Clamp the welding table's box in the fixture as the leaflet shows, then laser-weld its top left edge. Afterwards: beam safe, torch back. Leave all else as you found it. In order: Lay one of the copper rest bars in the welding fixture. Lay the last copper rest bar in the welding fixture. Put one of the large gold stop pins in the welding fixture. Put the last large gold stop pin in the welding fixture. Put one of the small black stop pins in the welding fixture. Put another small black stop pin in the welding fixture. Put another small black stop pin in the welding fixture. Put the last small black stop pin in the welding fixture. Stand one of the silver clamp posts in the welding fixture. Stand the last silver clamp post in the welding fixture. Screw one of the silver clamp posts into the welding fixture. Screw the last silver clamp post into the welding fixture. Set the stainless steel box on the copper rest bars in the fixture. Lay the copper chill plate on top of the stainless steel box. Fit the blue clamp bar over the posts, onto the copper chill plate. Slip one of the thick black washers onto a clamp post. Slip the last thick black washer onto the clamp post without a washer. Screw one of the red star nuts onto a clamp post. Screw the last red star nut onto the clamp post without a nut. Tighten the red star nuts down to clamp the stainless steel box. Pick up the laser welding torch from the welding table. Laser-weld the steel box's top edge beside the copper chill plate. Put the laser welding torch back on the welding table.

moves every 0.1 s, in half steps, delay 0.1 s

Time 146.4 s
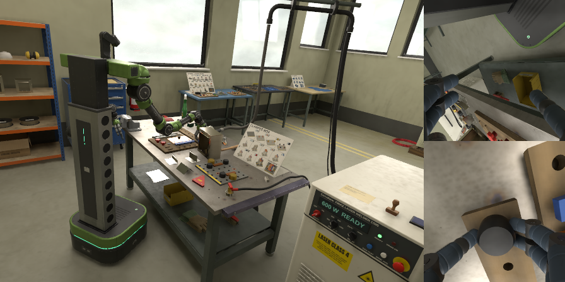C521 R491703786500600499409500458035t500475644i512526646m488527647e421660712 L331694739547569445496564576089t500554645i512447647m488447647e271673682

R520414495500506500500
R553392488497516500500
R588390476496528501500
R614402462493536501500
R627416450491540503500
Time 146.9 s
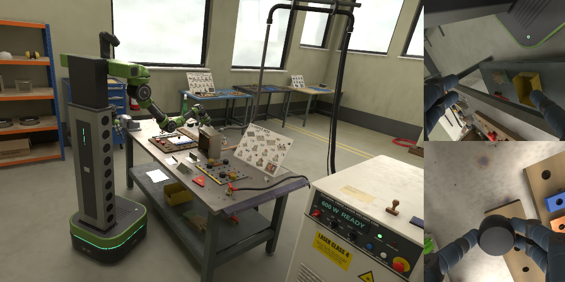C521 R503685783499600498405499470035t500475644i512526646m488527647e431651717 L331694739547569445496564576089t500554645i512447647m488447647e271673682

R630428439491542503500
R627436424494542503500
R622444413496540501500
R615452400497538503500
R608460390497536503500
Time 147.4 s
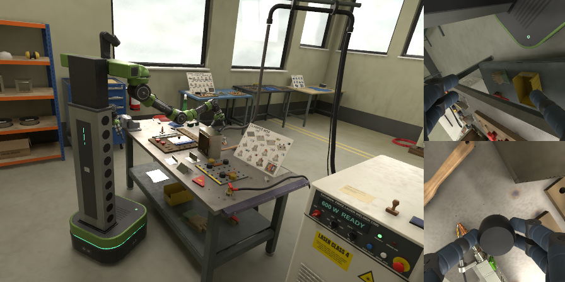C521 R530672767495600494400495500035t500475644i512526646m488527647e449634718 L331694739547569445496564576089t500554645i512447647m488447647e271673682

R600470379499534501500
R593480371499530501500
R583490364501528501500
R576498360503526500500
R566506355504526499500
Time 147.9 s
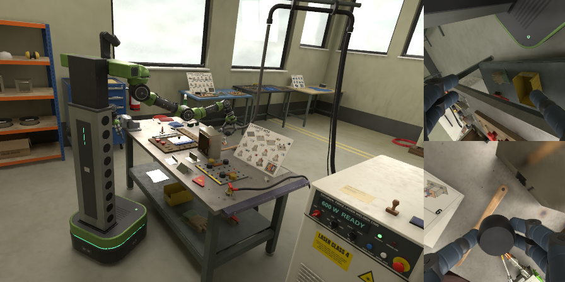C521 R550670741492600495403493522035t500475644i512526646m488527647e461625707 L331694739547569445496564576089t500554645i512447647m488447647e271673682

R559514354504524499500
R551520351503522497500
R545524351503520497500
R538526346501520496500
R532530346501520496500
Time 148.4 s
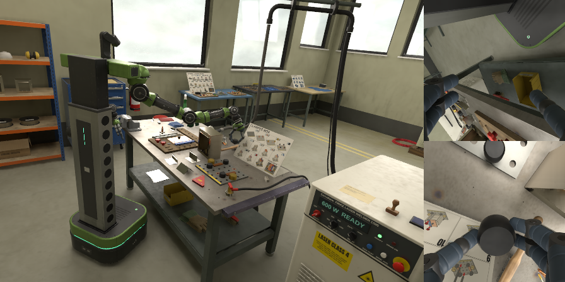C521 R561675710492600499408493537035t500475644i512526646m488527647e467627692 L331694739547569445496564576089t500554645i512447647m488447647e271673682

R524534346503520494500
R518536346502520493500
R513538346502518493500
R508542347499518493500
R501548354499518493500
